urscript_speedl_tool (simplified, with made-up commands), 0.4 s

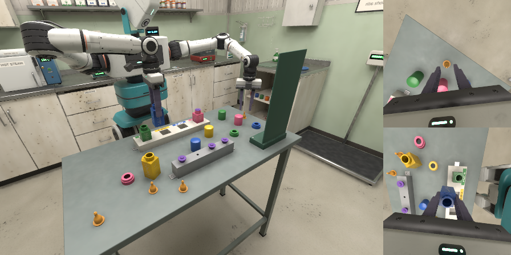R -159 310 702, 0 100 0, -47 0 88, 43. L 299 419 964, 0 100 0, 97 0 -25, 42. Base. Camera 485, -2 49 87, 100 3 0

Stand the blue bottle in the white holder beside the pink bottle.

right: speedl(in_tool([-0.216, 0.090, 0.017, 0.00, 0.00, -0.11]), a=5)
right: rq_move(190)
left: speedl(in_tool([0.000, 0.000, 0.000, 0.00, 0.00, 0.00]), a=5)
left: rq_move(171)
set_base([0.000, 0.000, 0.000])
